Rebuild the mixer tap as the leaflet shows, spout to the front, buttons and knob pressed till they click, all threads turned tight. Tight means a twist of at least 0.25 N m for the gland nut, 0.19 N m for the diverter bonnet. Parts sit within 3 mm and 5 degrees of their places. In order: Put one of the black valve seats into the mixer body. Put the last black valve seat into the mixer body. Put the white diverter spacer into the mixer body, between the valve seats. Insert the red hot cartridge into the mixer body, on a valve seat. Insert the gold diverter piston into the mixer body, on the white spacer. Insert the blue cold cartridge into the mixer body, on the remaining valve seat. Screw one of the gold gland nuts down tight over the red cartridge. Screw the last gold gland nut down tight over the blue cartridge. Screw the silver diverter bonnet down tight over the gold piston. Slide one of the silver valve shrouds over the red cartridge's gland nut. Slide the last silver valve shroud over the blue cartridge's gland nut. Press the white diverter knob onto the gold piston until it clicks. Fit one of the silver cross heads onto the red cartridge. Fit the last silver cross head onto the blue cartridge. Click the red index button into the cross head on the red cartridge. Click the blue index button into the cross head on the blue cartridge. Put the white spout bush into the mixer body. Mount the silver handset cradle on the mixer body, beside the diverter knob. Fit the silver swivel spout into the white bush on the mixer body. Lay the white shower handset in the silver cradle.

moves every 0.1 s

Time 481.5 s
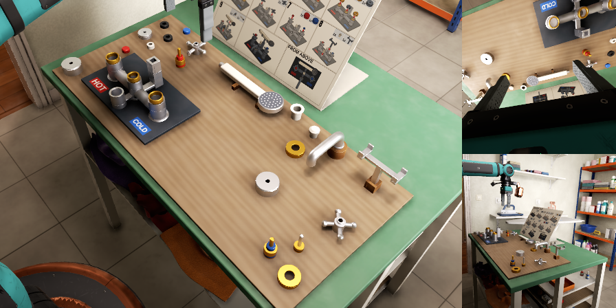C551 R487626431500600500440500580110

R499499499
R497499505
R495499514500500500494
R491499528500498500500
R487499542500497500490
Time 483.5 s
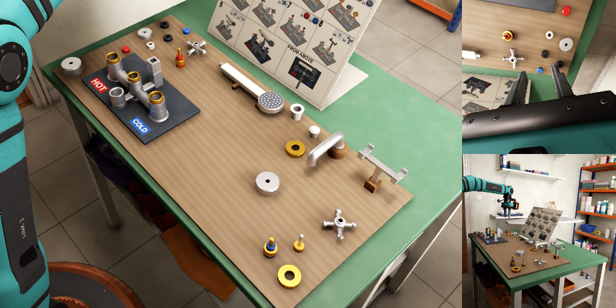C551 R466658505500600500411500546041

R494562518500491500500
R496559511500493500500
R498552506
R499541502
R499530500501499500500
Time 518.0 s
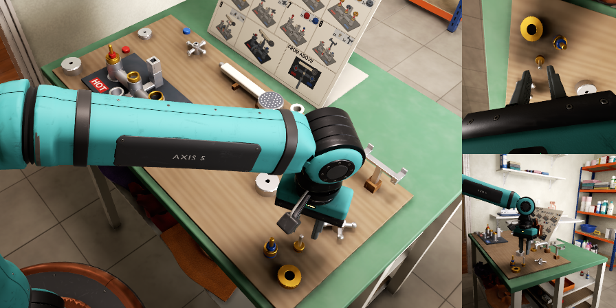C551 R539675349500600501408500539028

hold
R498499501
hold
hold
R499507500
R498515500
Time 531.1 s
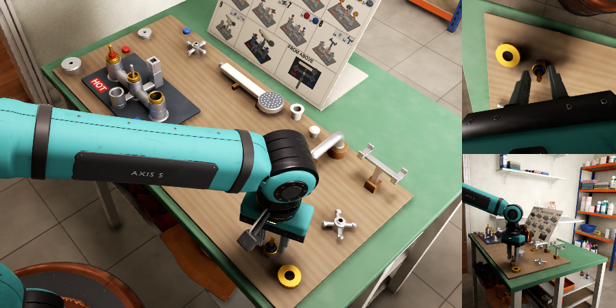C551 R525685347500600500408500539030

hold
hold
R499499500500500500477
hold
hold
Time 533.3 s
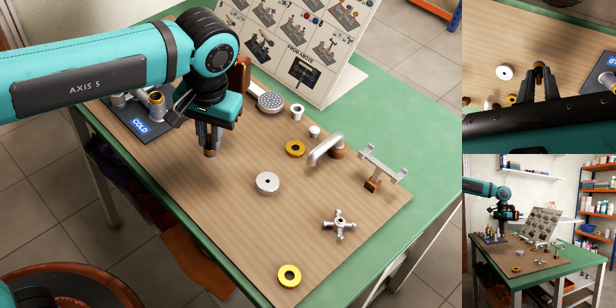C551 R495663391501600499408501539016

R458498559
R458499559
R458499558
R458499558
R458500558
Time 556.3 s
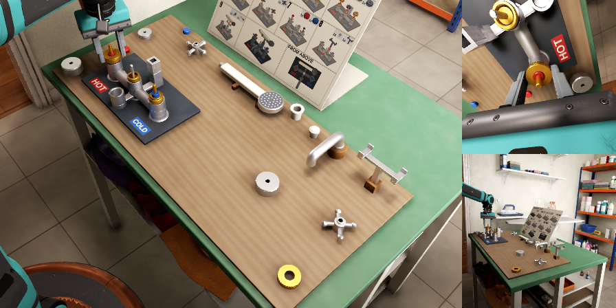C551 R436676469500600500407500464041

R500499499500569500500
R500499499500569500500
R500499499500569500500
R500499499500570500500
R500499498500570500500
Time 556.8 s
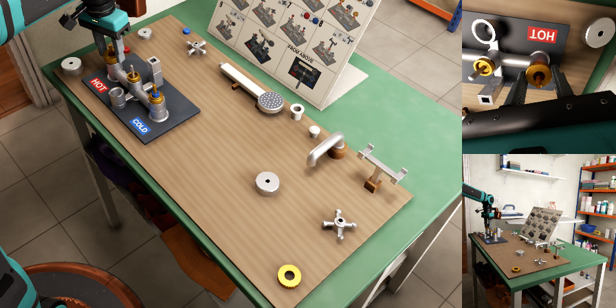C551 R436676469500600500418500558041

R500499498500569500500
R500499498500569500500
R500499498500569500500
R500499499500569500500
R500499499500569500500
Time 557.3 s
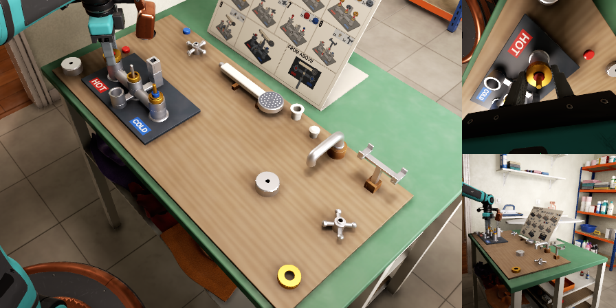C551 R436676469500600500502500600041

R500499499500569500500
R500499499500569500500
R500499499500569500500
R500499499500569500500
R500499499500569500500
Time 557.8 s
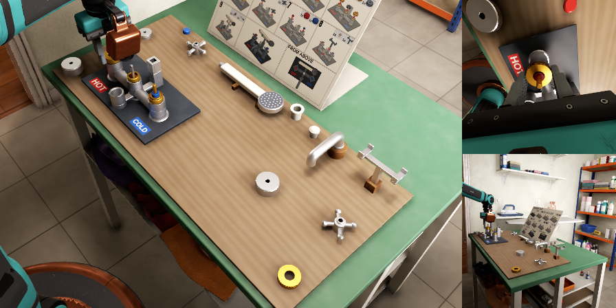C551 R436676469500600500584500554041

R500499499500566500500
R500499498500548500500
R500498498500527500510
R500498498500509500509
hold
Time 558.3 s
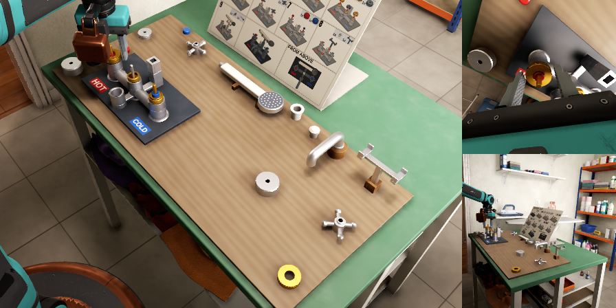C551 R436676469500600500600500495050

R500499499
R500499499500496500500
R500499499500478500500
R500499499500456500500
R500499499501439500500
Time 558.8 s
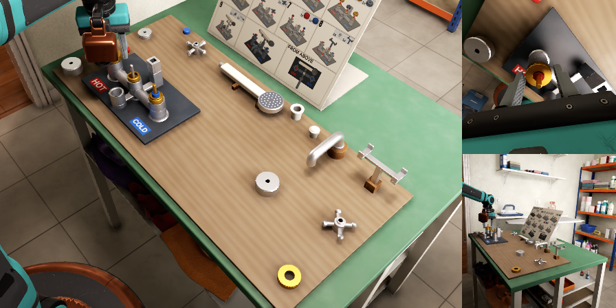C551 R436676469500600499597500523050

R500499499501432500500
R500498499500430500500
R500498499500430500500
R500498499500430500500
R500499498501430500500
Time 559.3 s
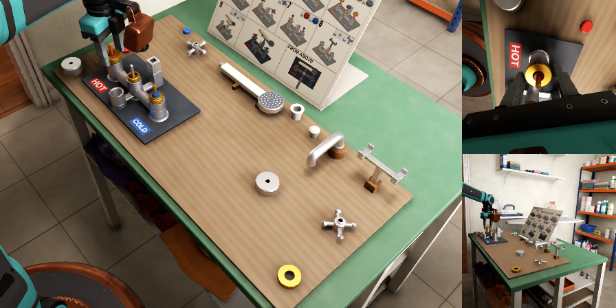C551 R436676469500600499535501594050

R500499498501430500500
R499499498501429500500
R499499499500429500500
R500498499500429500500
R500498499500430500500
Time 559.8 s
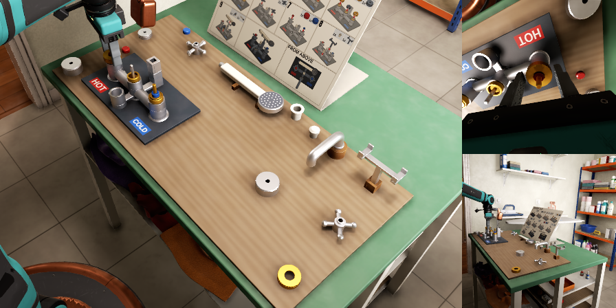C551 R436676469500600499440500580050

R500498499501430500500
R500499498501430500500
R500499498501430500500
R500499498500430500500
R500499499500430500500
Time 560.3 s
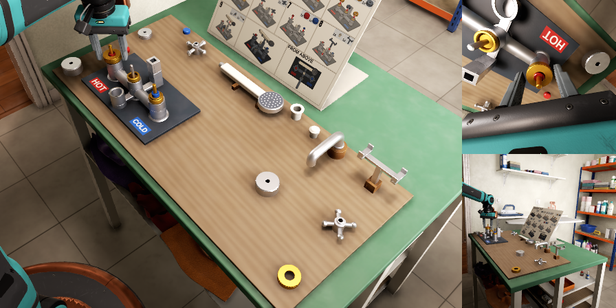C551 R436676469500600500400500493050

R500498499500430500500
R500498499500433500500
R500498499500451500500
hold
R500499499
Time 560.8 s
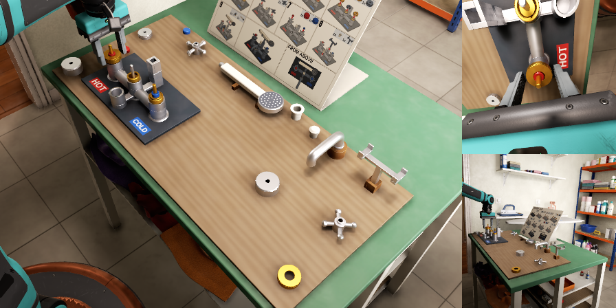C551 R436676469501600500430500429050

R500499499500498501481
hold
hold
hold
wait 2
R500499499500523500500
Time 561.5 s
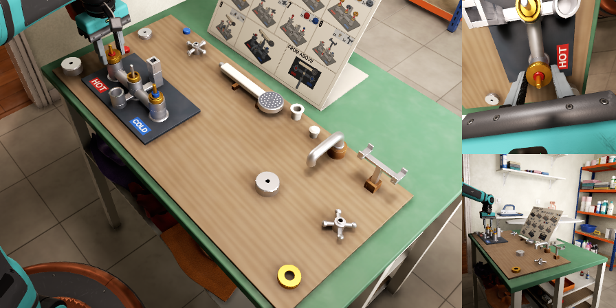C551 R436676469500600500430500428041

R500499499500545500500
R500499499500564500500
R500499499500569500500
R500499499500570500500
R500499499500570500500
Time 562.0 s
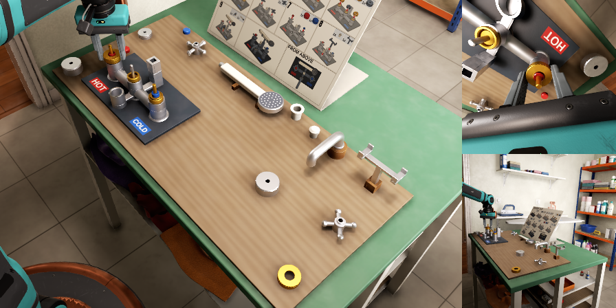C551 R436676469500600500400500507041

R500499499500571500500
R500499499500571500500
R500499499500571500500
R501499499500571500500
R501499499500571500500
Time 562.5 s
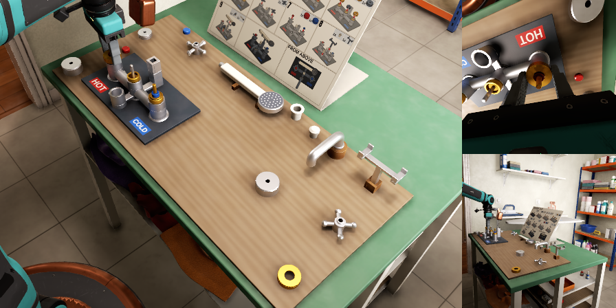C551 R436676469500600500452500587041

R501499499500571499500
R501499499500571499500
R501499499500571499500
R501499499500570499500
R501499498500570499500
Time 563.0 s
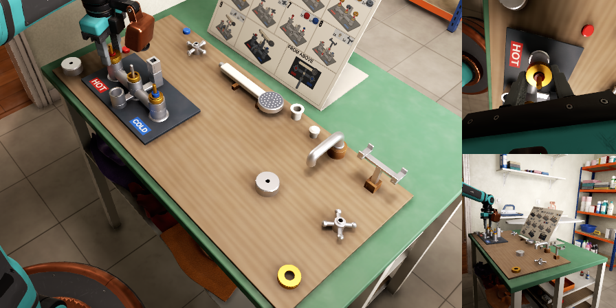C551 R436676469500600500547500588041

R501499498500570500500
R501499498500571500500
R501499498500571500500
R501499498500568500500
R500499498499549500500
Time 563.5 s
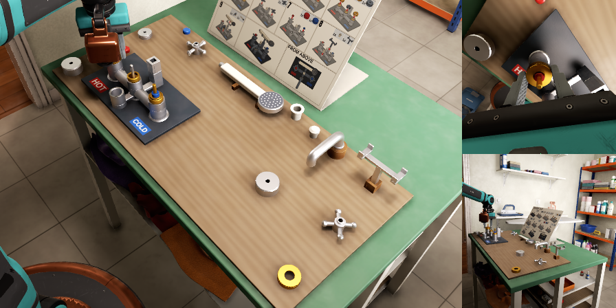C551 R436676469500600500599500510041

R500499498499527500510
R500499498499510500509
R500499498500502500500
hold
R500499499500496500500
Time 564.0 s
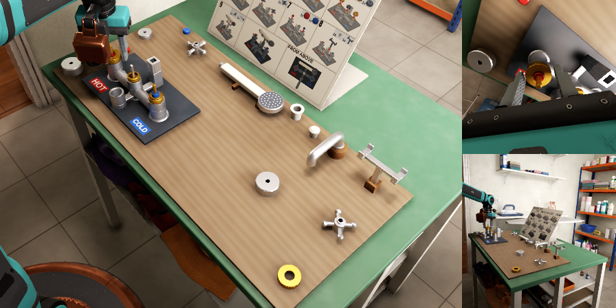C551 R436676469500600500600500495050

R500498499500478500500
R500498499500457500500
R500498499500440500500
R500499499500433500500
R500499499500431500500
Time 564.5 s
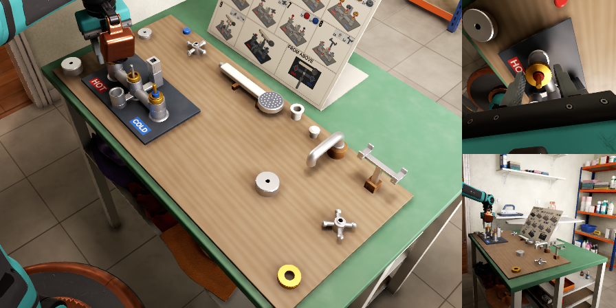C551 R436676469500600499582501557050

R500499499501431500500
R499498498501431500500
R499498498501431500500
R500499498500431500500
R500499499500431500500
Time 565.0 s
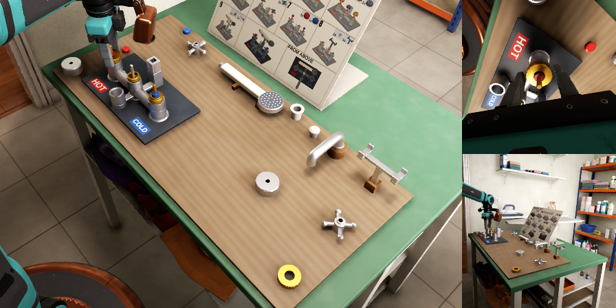C551 R436676469500600500498500600050

R500499499500431500500
R500498499501431500500
R500498499501431500500
R500499499501431500500
R500499499500431500500
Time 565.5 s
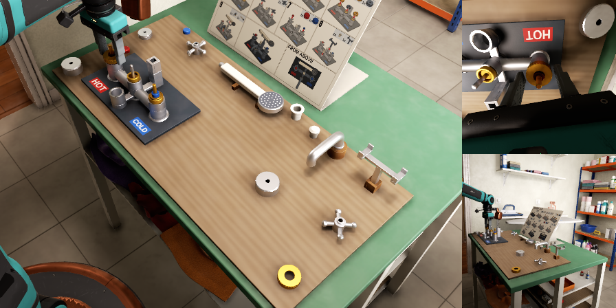C551 R436676469500600500416500555050

R500499498500431500500
R500499498500431500500
R500499498500431500500
R500499499500431500500
R500498499500431501500
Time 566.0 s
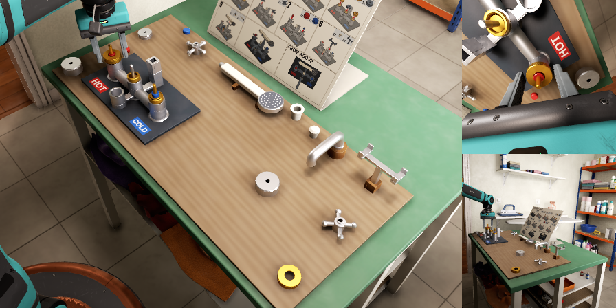C551 R436676469501600500408500461050

R500498499500431501500
R500498499500431501500
R500499499500431500500
R500499499500431500500
R500499499500431500500
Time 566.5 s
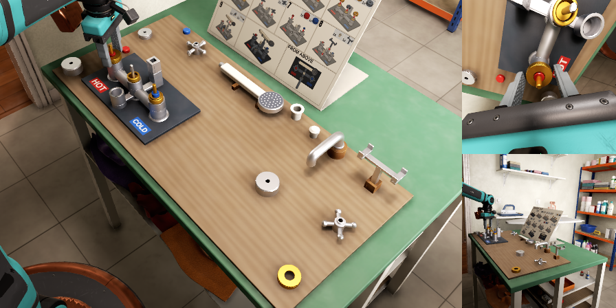C551 R436676469500600500481500402050

R500499499500431500500
R500498499500431500500
R499498499500431500500
R499498499500431500500
R500499498500435500500
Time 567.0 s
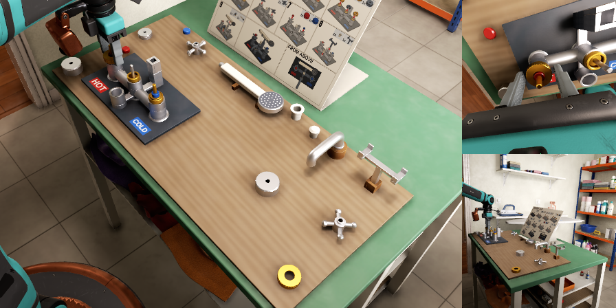C551 R436676469500600500571500429050

R500499498500453500500
R500499498500474500500
hold
R500499499500498500481
hold
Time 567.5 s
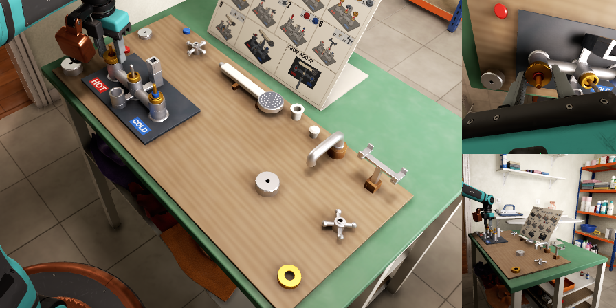C551 R436676469500600500589500455041

hold
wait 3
R500499499500523500500
R500499499500546500500
R500499499500566500500
R500499499500572500500
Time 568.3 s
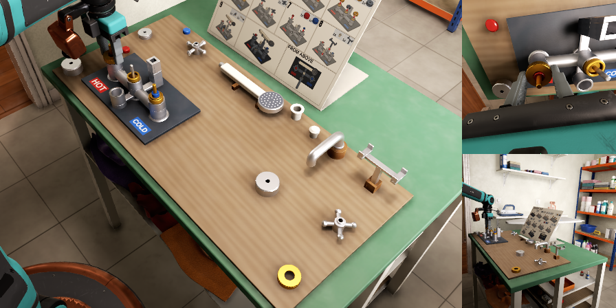C551 R436676469500600500566500425041

R500499499500573500500
R501499499500573500500
R501499499500573500500
R501499499500573500500
R501499499500573500500
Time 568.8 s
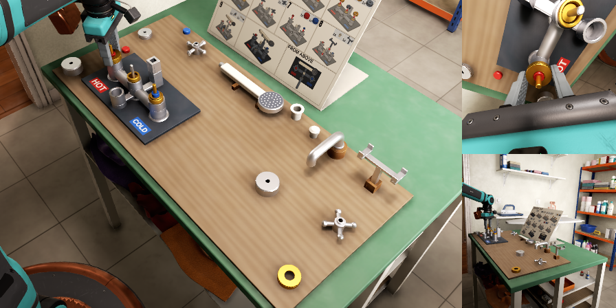C551 R436676469500600500470500405041

R500499499500573500500
R500499499500573500500
R500499499500573500500
R500499498500573500500
R500499498500573500500
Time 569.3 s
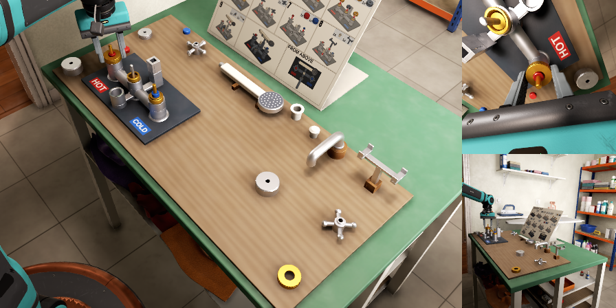C551 R436676469500600500403500477041

R500499498500573500500
R500499498500573500500
R500499498500573500500
R500499499500571500500
R500499499500560500500
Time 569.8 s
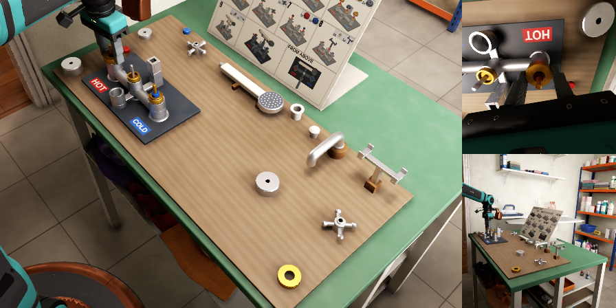C551 R436676469500600500430500572041

R500499499500546500500
R500499499500531500500
R500499499500521500500
R500499499500515500500
R500499499500513500500
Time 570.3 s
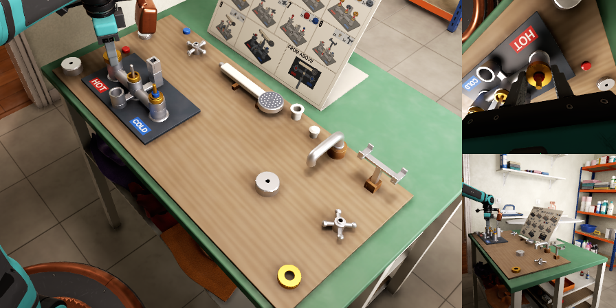C551 R436676469500600500471500596041

R500499499500512500500
R500498499500512500500
R500498499500512500500
R500498499500512500500
R500498499500513500500
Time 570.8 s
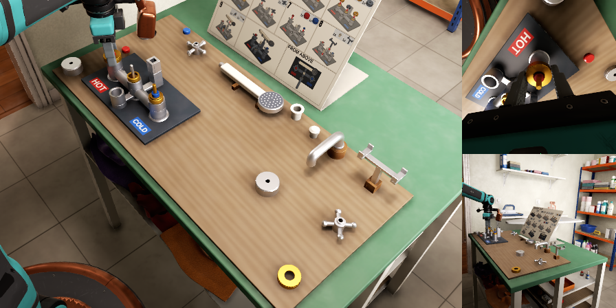C551 R436676469500600500488500599041

R500498499500513500500
R500498499500513500500
R500498499500512500500
R500498499500512500500
R500498499500512500500
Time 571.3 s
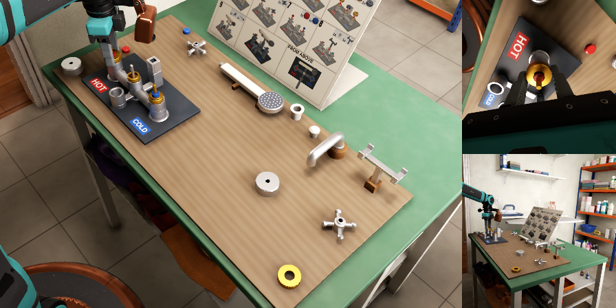C551 R436676469500600500506500600041

R500498499500512500500
R500498499500512500500
R500498499500512500500
R500498499500513500500
R500498499500513500500
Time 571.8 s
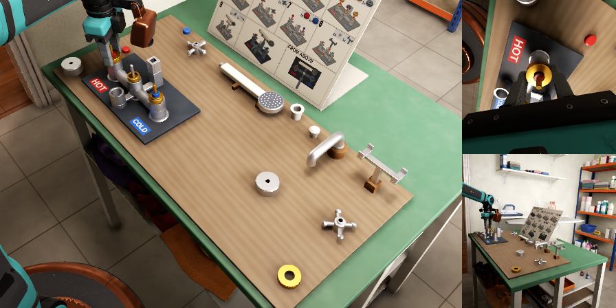C551 R436676469500600500523500597041

R500498499500513500500
R500498499500513500500
R500498499500512500500
R500498499500510500500
R500498499500508500500
